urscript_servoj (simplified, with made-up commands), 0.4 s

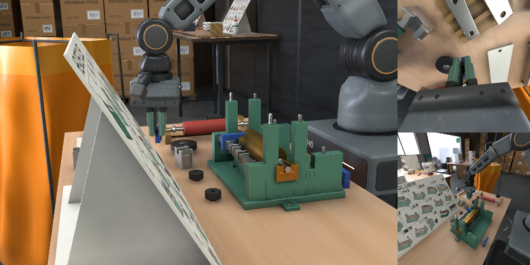R joints 2 32 98 0 50 -76, 540 -20 59, 1 -1 -100, 96 -28 1, 9. Torso joints 428. Base. Camera 675 927 297, -22 -94 -25, -97 23 -3
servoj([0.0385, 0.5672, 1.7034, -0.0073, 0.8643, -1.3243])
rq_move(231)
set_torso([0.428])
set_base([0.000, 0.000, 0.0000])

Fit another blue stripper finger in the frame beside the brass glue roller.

servoj([-0.1119, 0.4138, 1.7818, -0.0056, 0.9472, -0.6867])
rq_move(255)
set_base([0.000, 0.000, 0.0001])
